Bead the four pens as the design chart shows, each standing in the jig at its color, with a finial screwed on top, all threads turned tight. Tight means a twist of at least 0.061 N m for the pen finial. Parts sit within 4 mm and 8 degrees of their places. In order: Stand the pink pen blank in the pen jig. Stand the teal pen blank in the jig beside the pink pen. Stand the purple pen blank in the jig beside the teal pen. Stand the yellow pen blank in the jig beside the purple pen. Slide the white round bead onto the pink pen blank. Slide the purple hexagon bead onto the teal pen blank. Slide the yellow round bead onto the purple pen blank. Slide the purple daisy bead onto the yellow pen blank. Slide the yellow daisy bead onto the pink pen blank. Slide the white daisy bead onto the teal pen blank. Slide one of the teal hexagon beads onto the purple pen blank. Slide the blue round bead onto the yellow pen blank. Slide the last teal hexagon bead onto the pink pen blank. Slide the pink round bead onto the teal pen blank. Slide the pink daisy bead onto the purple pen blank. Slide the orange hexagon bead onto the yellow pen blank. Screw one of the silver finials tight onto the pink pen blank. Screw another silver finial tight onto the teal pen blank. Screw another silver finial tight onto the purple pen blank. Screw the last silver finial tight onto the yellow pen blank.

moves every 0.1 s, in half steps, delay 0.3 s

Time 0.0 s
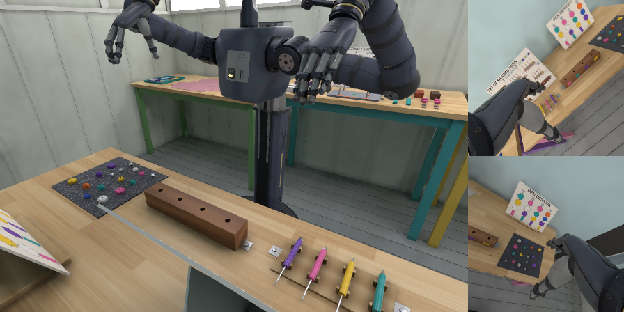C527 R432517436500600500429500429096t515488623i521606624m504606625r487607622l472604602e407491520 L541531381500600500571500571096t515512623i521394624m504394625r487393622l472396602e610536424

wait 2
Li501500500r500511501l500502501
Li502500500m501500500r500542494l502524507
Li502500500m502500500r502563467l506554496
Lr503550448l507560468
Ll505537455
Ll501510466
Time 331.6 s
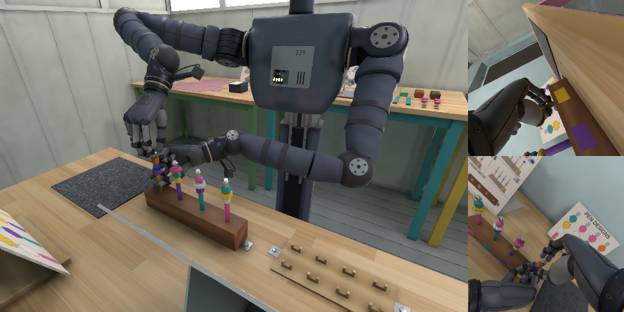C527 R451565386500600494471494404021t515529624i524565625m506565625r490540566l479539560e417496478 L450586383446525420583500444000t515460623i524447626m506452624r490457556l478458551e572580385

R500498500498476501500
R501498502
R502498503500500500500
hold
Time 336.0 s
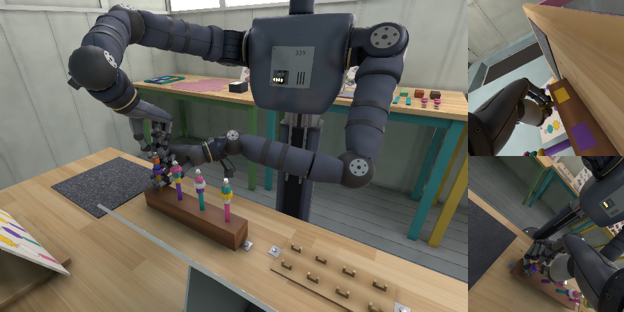C527 R450565385501600494560504580004t515537624i524555625m506557625r490543556l478542551e429497439 L450586383446525420583501444000t515460623i524447626m506452624r490457556l478458551e572581385

R502496503497602492500t500511496i499496498m500495498
R501498504498602494500t499509497i499497498m500496498
R501496504500602493500e484492592
R504496505500598493500
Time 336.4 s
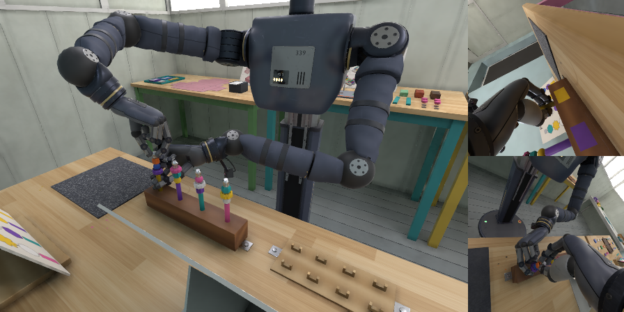C527 R450565385501600494599500514004t515537624i524555625m506557625r490543556l478542551e421500454 L450586383446525420583501444000t515460623i524447626m506452624r490457556l478458551e572580385

R504496502498594494500t500510497i499496499
R504496502499586496500t501511497i499495499m500494497
R502496503499572496500t502512496m500493497e503486538
R504496502499546496500
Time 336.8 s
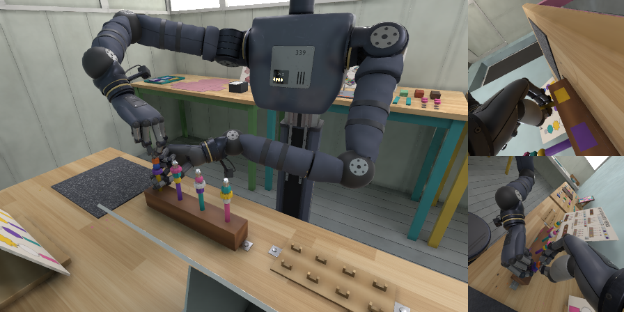C527 R450565386501600494581496441005t513537624i523555625m506558626r490543556l478542551e417498474 L450586383446525420583500444000t515460623i525447626m506452624r490457556l478458551e572580385

R504496502498520497500i499495498e500502510 Lt503468484i492528484m499509495
Rt502510497i499496498m499493497
Rt501508498i499497499m499494498
hold
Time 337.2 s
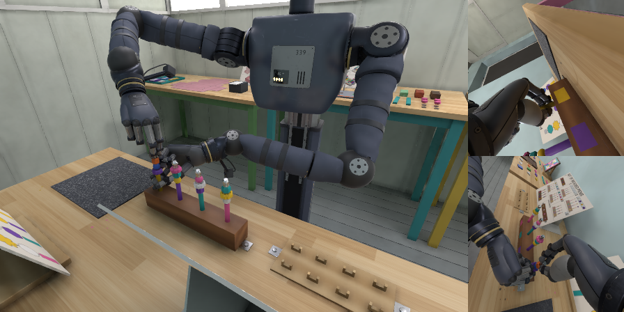C527 R450565386501600493548494413004t514537624i524555625m507558626r490543556l478542551e417495483 L450586383446525420583500444000t515460623i524447626m506452624r490457556l478458551e572580385

R501496502501496502500t501504499i500499500m500498499
R501496502501490502500t500501500i500500499m501500500e498510497
R501496502500476503500t500499500i500501500m501502500e494528495
R501498502500458503500t500498500i500503500m500503500
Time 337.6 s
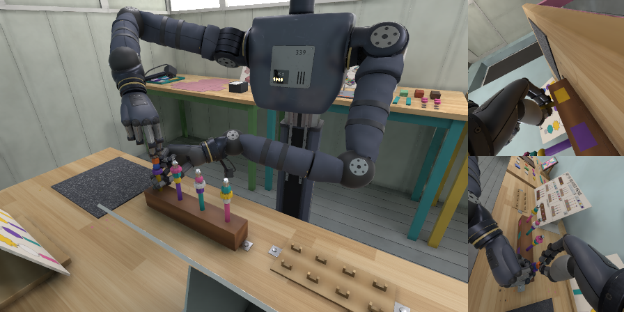C527 R450565386501600493547493412005t514537625i524555625m506557626r490543556l478542551e417495483 L450586383446526420583500444000t515460623i524446626m506452625r490457556l478458551e572580385

R501498502499436506500t500497499i500504500m500504499e493536468
R501498502499414506500t500493499i500507499m500506499r500498502l500499502
R503500500499402506500t500495500i500507500r500499504l500499503
R504498499499398506500t501497500i500504500r500497504l501498506
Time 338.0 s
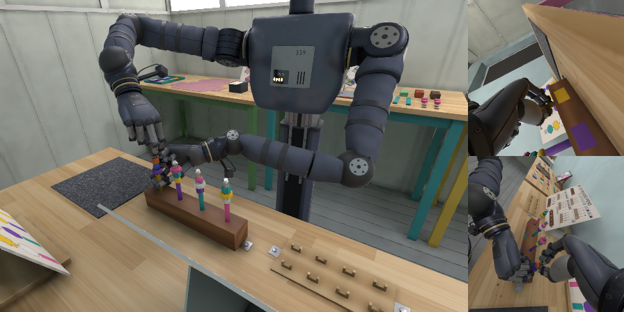C527 R450564386501600493567495426010t514534625i524558625m507560626r490543556l478542551e416500481 L450586383446525420583500444000t515460623i524446626m506452625r490457556l478458551e572580385

R506498501500398507500m499500500r500499505l500500504
R504498502499398508500r500500504l500500502
R504498502499398508500r500500504l500500502
R504500502499398508500r500500502e536484414
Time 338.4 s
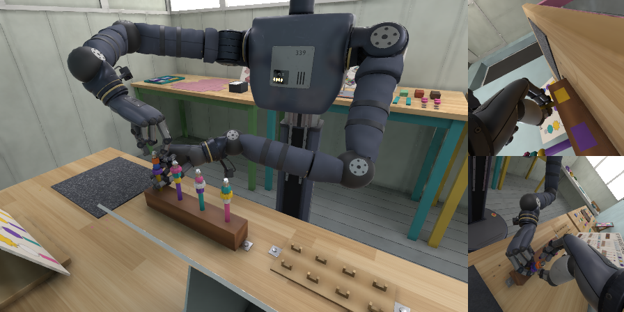C527 R450564385501600493598497482021t514529624i524565625m507565625r490541559l478540554e417505467 L450586383446525420583500444000t515460623i524446626m506452625r490457556l478458551e572580385

R503500500500398510500r500500502
R501496502500398510500r500500502l500500501
R502498503500398510500e533480448
R502498503498398511500e533462461
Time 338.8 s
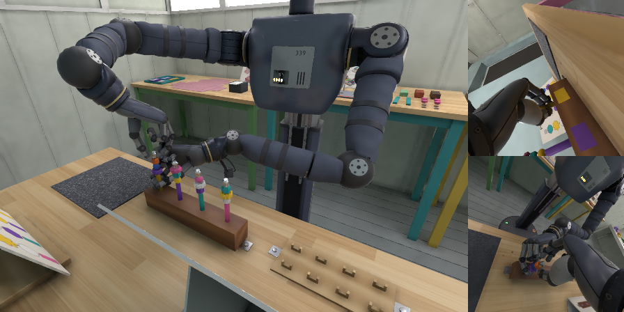C527 R451565385502600493577503564020t515529624i524564625m506565625r490541564l478540558e423504448 L450586383446525420583500444000t515460623i524446626m506452625r490457556l478458551e572581385

R502498503498398511500l501500501e533452471
R504496505500398510500e525456484
R504496505499398508500l501499501e522450493
R502498503499400508500
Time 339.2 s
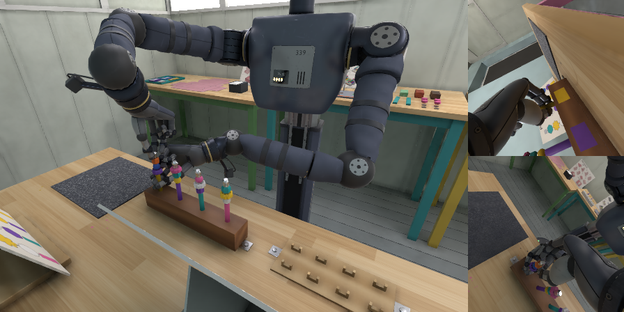C527 R451565385502600493509507599020t515529624i524564625m506565625r490540566l478540558e430499436 L450586383446525420583500444000t515460623i524446626m506452625r490457556l478458551e572580385

R502498503499400508500
R504498505499400508500e490478527
R502496506498400507500
R502496506499400506500
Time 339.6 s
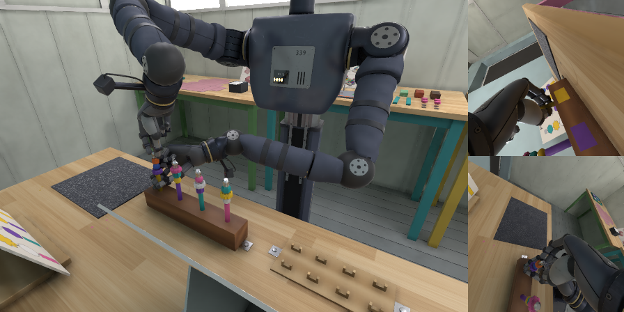C527 R451565385501600494443506582020t515529624i524564625m506565625r490540566l479539560e435490435 L450586383446525420583500444000t515460623i524446626m506452625r490457556l478458551e572580385

R502498506500400507500
R502498503499398508500
R501498504498398507500
R501498504498400507500
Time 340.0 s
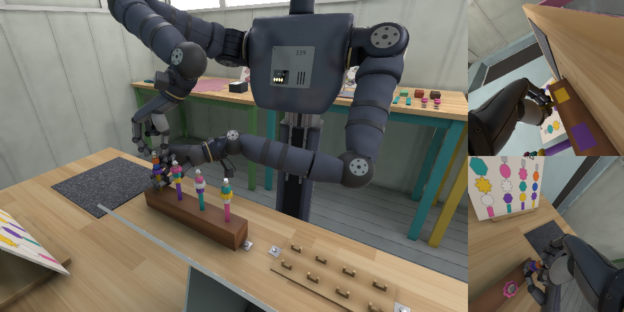C527 R451565386501600494400502509020t515529624i524564625m506565625r490540566l479539560e431486443 L450586383446525420583500444000t515460623i524446626m506452625r490457556l478458551e571580385

R501498504498400507500e455554608
R501498504499400506500
R498498504499406506500
R500496503496414505500
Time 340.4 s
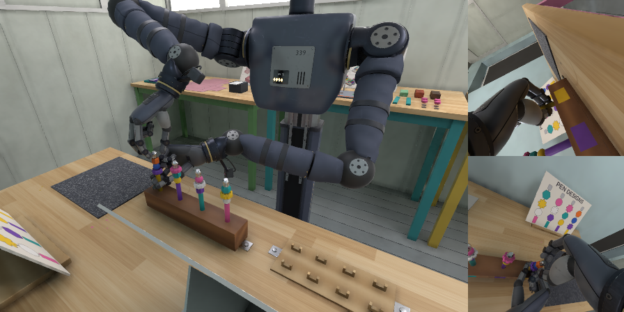C527 R451565386501600494424497436020t515529624i524564625m506565625r490540566l479539560e422488461 L450586383446526420583500444000t515460623i524446626m506452625r490457556l478458551e572580385

R498498501498422504500
R498498501500432503500e495524536
R498496501498442501500
R498498501498466501500
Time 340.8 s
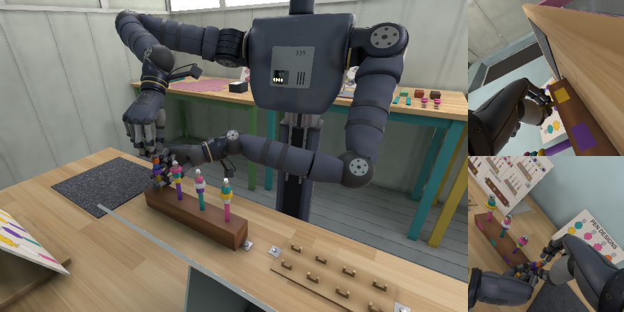C527 R451565386500600494484494402020t515529624i524564625m506565625r490540566l479539560e417498481 L450586383446525420583500444000t515460623i524446626m506452625r490457556l478458551e572581385

R501498502498488501500
hold
hold
R501498502499506498500t500503500i500497500m500497500
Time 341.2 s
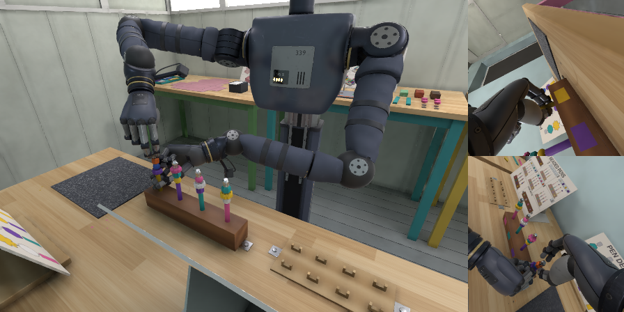C527 R450564386501600494518494402020t515529624i524564625m506565625r490540566l479539560e416501486 L450586383446525420583500444000t515460623i524446626m506452625r490457556l478458551e572580385

R500500500499510498500t500504500m500496500
Ri500496500m500496500
R502498503500502500500t500504500i500496500m500496500
Ri500496500m500496500
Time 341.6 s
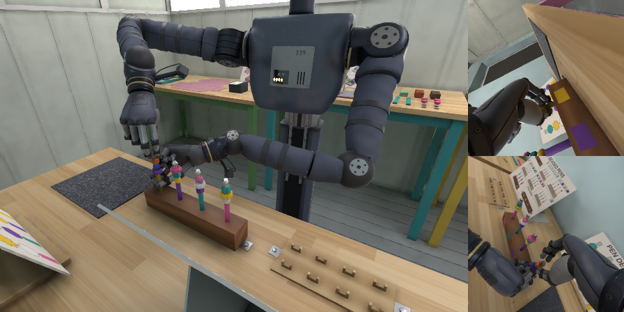C527 R450565386501600493516493402017t515531624i524563625m506563625r490540566l479539560e416501486 L450586383446525420583500444000t515460623i524446626m506452625r490457556l478458551e572580385

Rt500503500i500496500m500496500
Rt500504500i500496500m500496500
R504498502500504500500t500499500i500501500m500495500
R502498503500524500500t500502499i499499499m500499499
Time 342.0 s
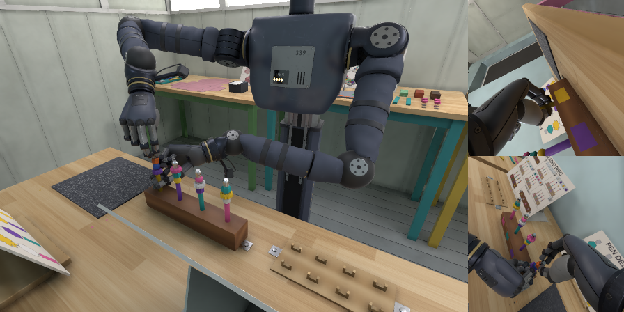C527 R450565386501600493514493401009t515535624i524558625m506558625r490540566l479539560e416501486 L450586383446525420583500444000t515460623i524446626m506452625r490457556l478458551e572580385

R504500505500548497500t501508497i499497499m500498498r500500498l500500498
R505500504501570494500t501510497i499495499r500500497l500500497e497516472
R505498504501586494500t501510497i499495498m500496498l501500497e497516450
R504498502501596494500t502510497i498494498m500495498r500500497l501501497
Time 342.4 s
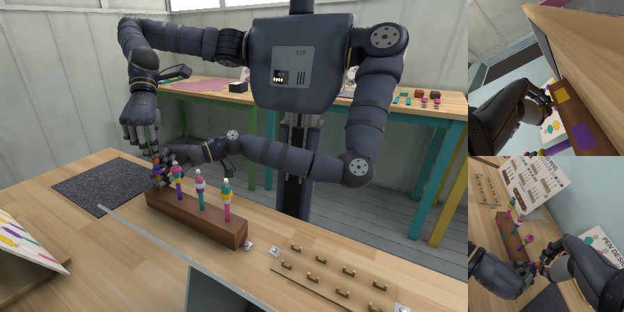C527 R450565386501600493501493400007t515535624i524558625m506556625r490540566l479539560e416501485 L450586383446525420583500444000t515460623i524446626m506452625r490457556l478458551e572580385

R506498501501600494500r500500497
R506496501501602494500r500500497l500500498
R506498501501602494500t502510497r500500497l500500498e531474390
R503498500504602495500l500500498
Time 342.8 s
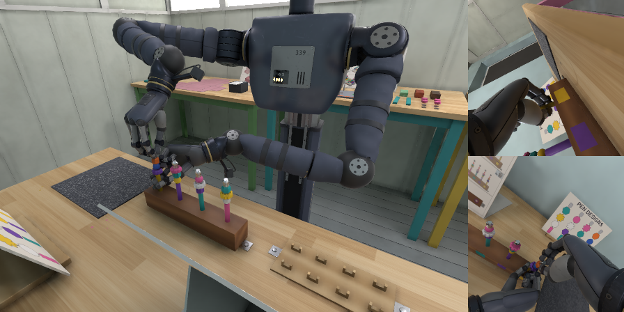C527 R450565386502600493447495415005t515537624i524557625m506556625r490540563l479539556e416503475 L450586383446525420583500444000t515460623i524446626m506452625r490457556l478458551e572580385

R504496502504602495500r500501497l500501498e538482410
R506498501502602493500e549458419
R503498500502604493500e552450432
R503496500502604493500i499494498r499501498l500501499e547460445
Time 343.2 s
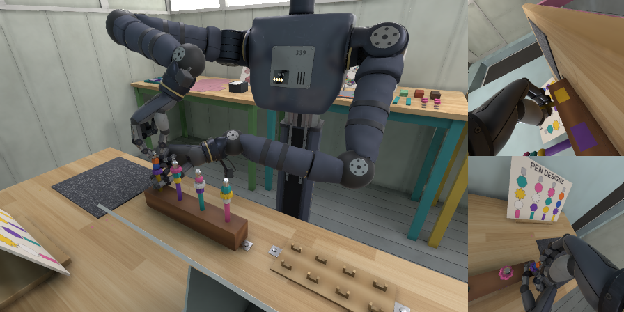C527 R451565385501600493401500486005t515537624i523557625m506556625r491540559l479540553e422499453 L450586383446525420583500444000t515460623i524446626m506452625r490457556l478458551e571580385

R503496500502602493500
R501498502501602492500e516510471
R501498502501602492500r500502499
R501496502501602492500
